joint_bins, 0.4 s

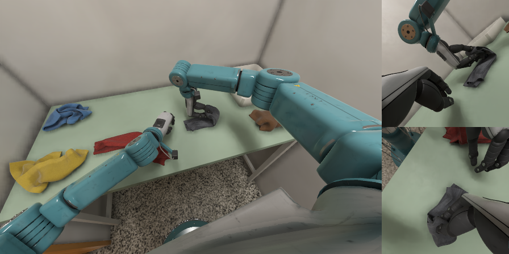R joints 84 25 -84 72 67 -102 -29, 523 -256 855, -21 -81 -55, 14 53 -83, 3, tips 15 32 126, 22 50 126, 3 51 126. L joints 51 15 -72 101 -6 -52 56, 527 -86 848, 42 -27 -87, -73 47 -50, 8, tips 15 -35 124, 21 -58 125, 4 -58 125. Torso joints 257. Base. Head -22 52. Camera 158 -28 1305, 57 -23 -79, -38 -93 0

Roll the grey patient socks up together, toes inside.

126 118 122 115 123 127 125 0 128 128 128 128 128 128 128 128 128 128 128 128 128 128 128 128 20 128 128 128 128 128 128 128 128 128 128 128 128 128 128 128
